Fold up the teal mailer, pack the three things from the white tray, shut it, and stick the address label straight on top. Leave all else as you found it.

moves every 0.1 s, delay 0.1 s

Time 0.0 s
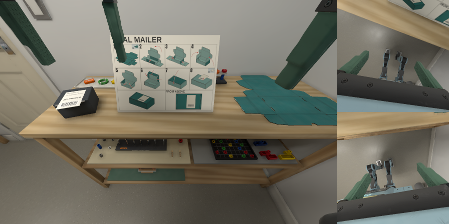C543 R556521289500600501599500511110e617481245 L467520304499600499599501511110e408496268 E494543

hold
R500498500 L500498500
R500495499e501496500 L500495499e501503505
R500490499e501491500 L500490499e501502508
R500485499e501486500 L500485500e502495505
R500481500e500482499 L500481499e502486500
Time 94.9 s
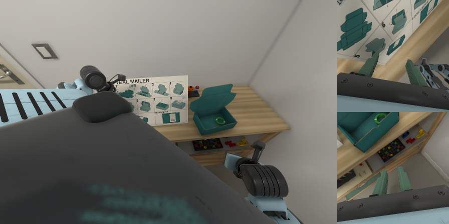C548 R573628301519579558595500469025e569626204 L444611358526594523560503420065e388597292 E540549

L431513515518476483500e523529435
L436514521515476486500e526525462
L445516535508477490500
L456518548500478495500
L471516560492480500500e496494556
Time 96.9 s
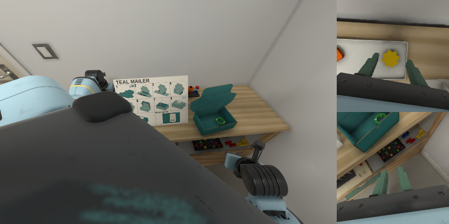C548 R573628301519579558595499469025e569627204 L399639417503594533600500492065e402592322 E540549

L497526498
L499523498
L500515500
L500507500
hold
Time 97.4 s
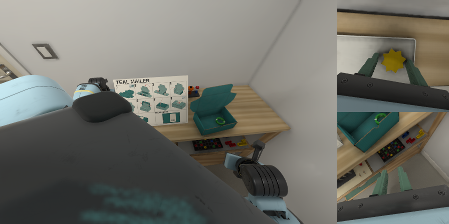C548 R573629301519579558595499469025e569627204 L398651416503594533600500492065e405595321 E540549

L500501499500500500496
hold
L500501499500500500496
L500501500500500500496
L500501500500500500496
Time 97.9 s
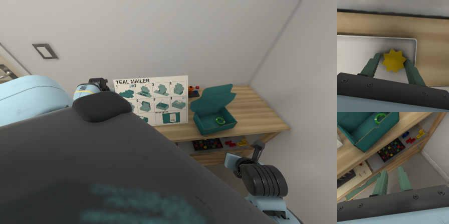C548 R573629301519579558595499469025e569627204 L398651416502594534600501492057e405595321 E540549

hold
L500501500500500499496
hold
L501501500499500500496
hold
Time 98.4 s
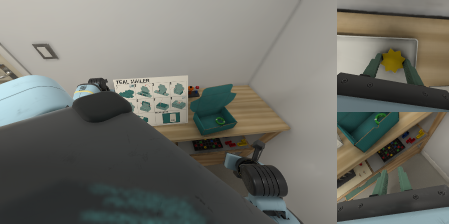C548 R573629301519579558595499469025e569627204 L398651416503594534600500491053e405595321 E540549

hold
hold
L499484500
L499466499
L501449493501503499500
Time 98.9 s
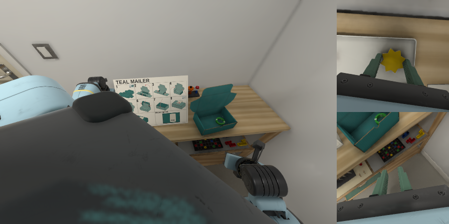C548 R573629301519579558595499469025e569627204 L398647416503594533600500492053e404595321 E540549

L505446482502508498500
L511457466505515496500
L515472453508520495500
L516480444509522494500
L517480441510524494500
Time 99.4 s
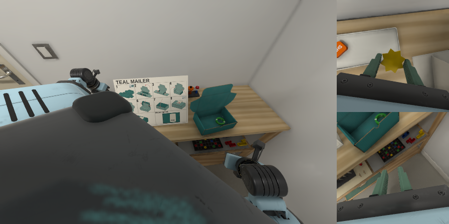C548 R573629301519579558595500469025e569627204 L403626402514591538596498472053e393596306 E540549

L519480439510526494500e499522446
L521481439509526494500
L527483443507525496500
L536485447504525500500
L547490460498523506500
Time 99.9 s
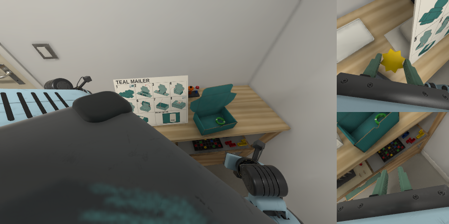C548 R573628301519579558595499469025e569627204 L416615368541582539570499429053e392606279 E540549

L558496473494520512500e487485514
L564501486491517516500e480469540
L565504493489514518500e484461563
L558504497490510515500
L550504498493508511500
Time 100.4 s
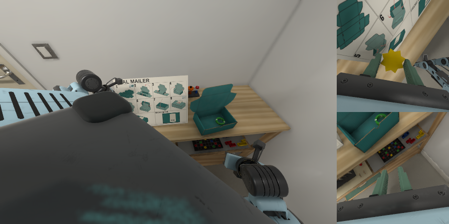C548 R573628301520579558595499469025e569626204 L447615356527595515544502410053e385595291 E540549

L546503498495507508500
L544503499497507505500e516477547
L542503500498506501500
L541503500499505499500
L543504499500505497500
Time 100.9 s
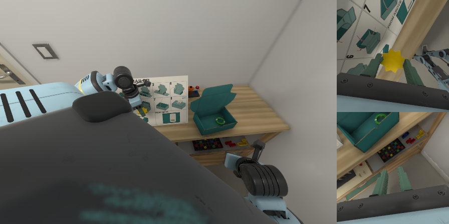C548 R573629301520579558595499469025e569627204 L470617355517598505533499406053e392581318 E540549

L552505499501506493500
L560506498502507489500
L565506498504507487500
L568506498504506486500
L569506497503505488500
